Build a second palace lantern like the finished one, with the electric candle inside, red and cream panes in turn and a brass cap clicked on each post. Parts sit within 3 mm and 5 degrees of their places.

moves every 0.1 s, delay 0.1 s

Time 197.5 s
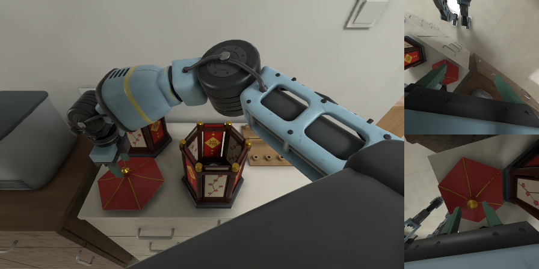C546 R440614323500600499499501600049e514535316 L428552258500600500408500461110e368521216 E477546

hold
hold
hold
hold
R501507501
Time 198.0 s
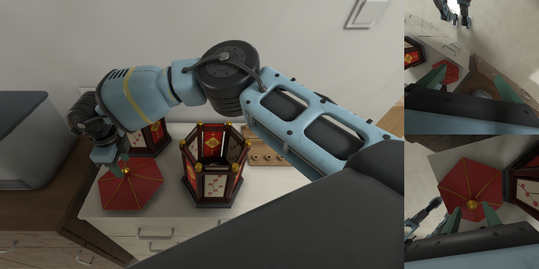C546 R440614323500600500498500600049e514535316 L428552258500600500408500461110e368521216 E477546

R501513501500501500500
R500515500
R500514500
R500511500
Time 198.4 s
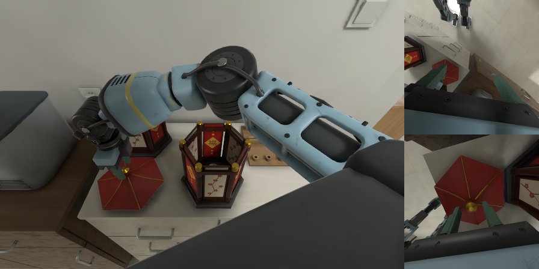C546 R441618324500600500499500600049e513538316 L428552258500600500408500461110e367521216 E477546

R500507500
hold
R500501500
R500500500500500500467
